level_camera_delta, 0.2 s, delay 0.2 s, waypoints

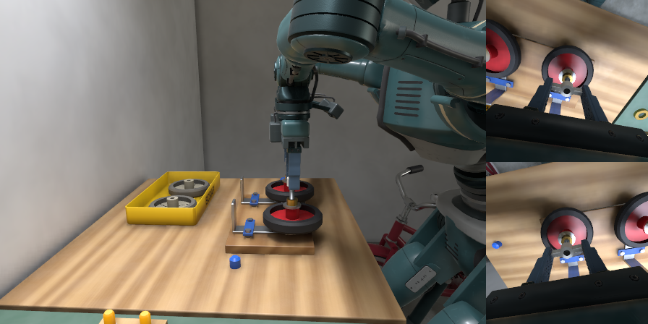R 107 209 854, 0 100 1, -3 1 -100, 49. L 92 207 685, -1 100 0, -3 0 -100, 49. Base. Camera 1137, -1 24 97, 100 3 0

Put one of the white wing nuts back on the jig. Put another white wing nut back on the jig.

R500503500499501500490 L500505500500500500490 B499500500
